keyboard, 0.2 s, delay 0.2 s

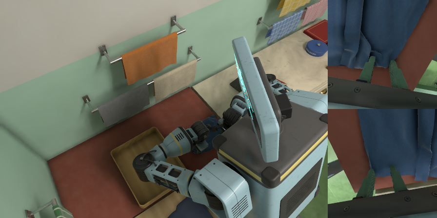R 307 1193 604, 0 100 -1, -54 1 84, 33. L 142 1193 529, 0 100 -1, 55 -1 -84, 32. Base. Camera 1220, -3 83 55, 100 3 0

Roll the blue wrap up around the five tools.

R> f1 L> f1
